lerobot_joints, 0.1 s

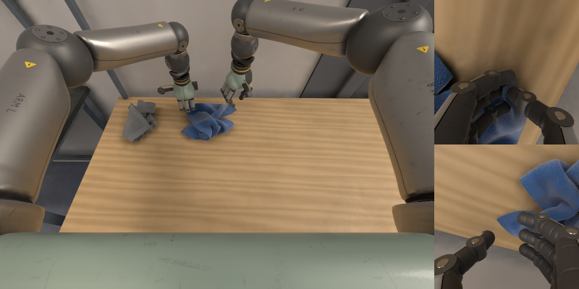R joints 99 11 -107 65 -76 9 33, 663 -76 908, 12 0 -99, -37 93 -4, 29, tips 0 -24 145, 23 22 146, 0 23 146, -23 23 147. L joints 95 12 -114 59 -69 12 -33, 678 127 845, 8 0 -100, 99 15 8, 2, tips 0 10 143, 23 1 144, 0 -10 147, -23 0 145. Torso joints 694. Base. Head 0 57. Camera 127 0 1407, 54 0 -84, 0 -100 0
{"right_j1.pos": 99.3, "right_j2.pos": 10.7, "right_j3.pos": -106.8, "right_j4.pos": 65.0, "right_j5.pos": -75.6, "right_j6.pos": 8.7, "right_j7.pos": 33.3, "right_grip.pos": 23, "right_thumb_x.pos": 0.0, "right_thumb_y.pos": -24.1, "right_thumb_z.pos": 145.1, "right_index_x.pos": 23.0, "right_index_y.pos": 21.9, "right_index_z.pos": 146.2, "right_middle_x.pos": 0.0, "right_middle_y.pos": 22.8, "right_middle_z.pos": 146.3, "right_ring_x.pos": -23.0, "right_ring_y.pos": 22.5, "right_ring_z.pos": 146.6, "left_j1.pos": 95.0, "left_j2.pos": 12.0, "left_j3.pos": -114.0, "left_j4.pos": 58.6, "left_j5.pos": -69.1, "left_j6.pos": 12.1, "left_j7.pos": -32.6, "left_grip.pos": 2, "left_thumb_x.pos": 0.0, "left_thumb_y.pos": 9.8, "left_thumb_z.pos": 143.2, "left_index_x.pos": 23.0, "left_index_y.pos": 1.1, "left_index_z.pos": 143.9, "left_middle_x.pos": 0.0, "left_middle_y.pos": -10.3, "left_middle_z.pos": 146.6, "left_ring_x.pos": -23.0, "left_ring_y.pos": -0.1, "left_ring_z.pos": 144.7, "t1.pos": 694.4, "forward.pos": 0.0, "left.pos": 0.0, "turn_left.pos": 0.0, "pan.pos": 0.0, "tilt.pos": 57.3}

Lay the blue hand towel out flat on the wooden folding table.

{"right_j1.pos": 99.3, "right_j2.pos": 10.6, "right_j3.pos": -106.8, "right_j4.pos": 65.0, "right_j5.pos": -75.6, "right_j6.pos": 8.7, "right_j7.pos": 33.3, "right_grip.pos": 23, "right_thumb_x.pos": 0.0, "right_thumb_y.pos": -23.9, "right_thumb_z.pos": 145.2, "right_index_x.pos": 23.0, "right_index_y.pos": 21.7, "right_index_z.pos": 146.4, "right_middle_x.pos": 0.0, "right_middle_y.pos": 23.0, "right_middle_z.pos": 146.2, "right_ring_x.pos": -23.0, "right_ring_y.pos": 22.9, "right_ring_z.pos": 146.7, "left_j1.pos": 95.4, "left_j2.pos": 13.2, "left_j3.pos": -113.6, "left_j4.pos": 60.5, "left_j5.pos": -69.1, "left_j6.pos": 11.3, "left_j7.pos": -32.0, "left_grip.pos": 0, "left_thumb_x.pos": 0.0, "left_thumb_y.pos": 2.5, "left_thumb_z.pos": 139.9, "left_index_x.pos": 23.0, "left_index_y.pos": 1.4, "left_index_z.pos": 143.7, "left_middle_x.pos": 0.0, "left_middle_y.pos": -2.9, "left_middle_z.pos": 144.0, "left_ring_x.pos": -23.0, "left_ring_y.pos": 1.2, "left_ring_z.pos": 144.1, "t1.pos": 694.4, "forward.pos": -0.1, "left.pos": 0.0, "turn_left.pos": 0.0, "pan.pos": 0.0, "tilt.pos": 57.3}
